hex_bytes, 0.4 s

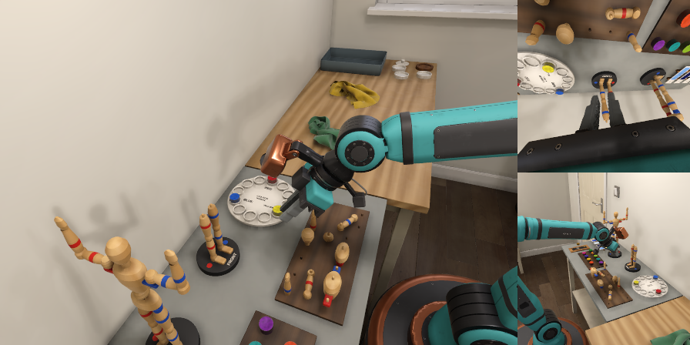R 28 500 473, -60 80 4, -7 0 -100, 16. Camera 679, -4 63 78, 100 7 0

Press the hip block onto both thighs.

CC37D874980E87881DDBA
